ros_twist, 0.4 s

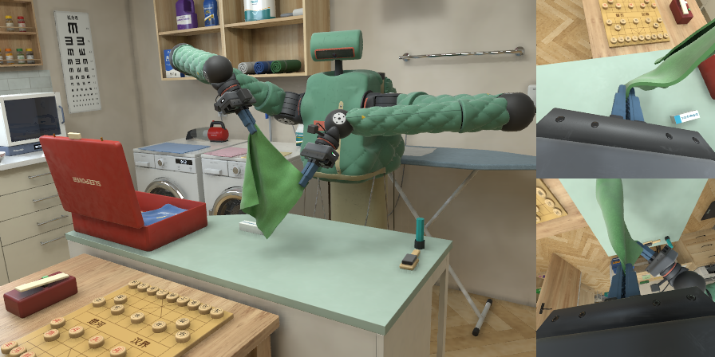R 806 102 1195, -1 57 -82, -100 -1 0, 3. L 762 234 1040, 63 -27 -73, -40 -92 0, 3. Base. Camera 1869 917 1375, -79 -57 -24, -58 82 -5

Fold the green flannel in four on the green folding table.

right_twist: {linear: {x: -0.020, y: 0.002, z: -0.017}, angular: {x: 0.10, y: 0.00, z: -0.02}}
right_gripper: {position: 0.001}
left_twist: {linear: {x: -0.005, y: 0.062, z: 0.038}, angular: {x: 0.16, y: 0.28, z: -0.54}}
left_gripper: {position: 0.002}
cmd_vel: {linear: {x: 0.000, y: 0.000}, angular: {z: 0.000}}
